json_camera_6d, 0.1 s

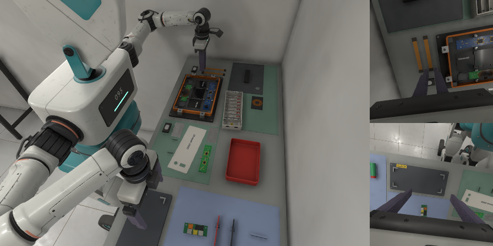R -97 220 633, 7 66 75, 25 -74 63, 128. L 94 -294 1166, 7 66 74, -27 73 -63, 20. Base. Camera 1519, -6 -66 -75
{"right": {"position": [-0.097, 0.220, 0.633], "rotation": [-0.966, -0.143, 0.217, 0.250, -0.738, 0.627], "gripper": 0.128}, "left": {"position": [0.094, -0.294, 1.166], "rotation": [0.959, 0.160, -0.233, -0.274, 0.730, -0.626], "gripper": 0.020}, "base": [0.000, 0.000, 0.000]}

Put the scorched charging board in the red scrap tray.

{"right": {"position": [-0.097, 0.220, 0.633], "rotation": [-0.966, -0.143, 0.217, 0.250, -0.738, 0.627], "gripper": 0.128}, "left": {"position": [0.090, -0.303, 1.146], "rotation": [0.907, 0.268, -0.323, -0.414, 0.698, -0.585], "gripper": 0.029}, "base": [0.000, 0.000, 0.000]}
